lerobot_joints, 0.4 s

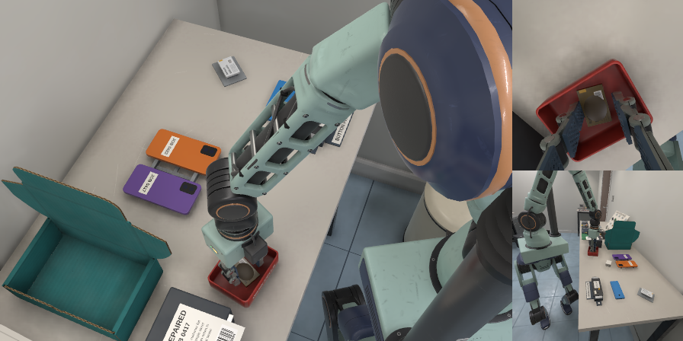R joints -56 23 20 128 -15 31 54, 132 358 26, 0 0 -100, 56 -83 0, 42. Torso joints 293. Base. Camera -219 337 917, 52 -2 -85, -12 -99 -5
{"j1.pos": -56.1, "j2.pos": 22.9, "j3.pos": 20.4, "j4.pos": 127.8, "j5.pos": -15.4, "j6.pos": 31.4, "j7.pos": 54.4, "grip.pos": 31, "t1.pos": 293.1, "forward.pos": 0.0, "left.pos": 0.0, "turn_left.pos": 0.0}

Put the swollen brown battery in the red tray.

{"j1.pos": -51.4, "j2.pos": 15.6, "j3.pos": 23.5, "j4.pos": 125.4, "j5.pos": -9.8, "j6.pos": 40.6, "j7.pos": 48.1, "grip.pos": 35, "t1.pos": 293.0, "forward.pos": 0.0, "left.pos": 0.0, "turn_left.pos": 0.0}
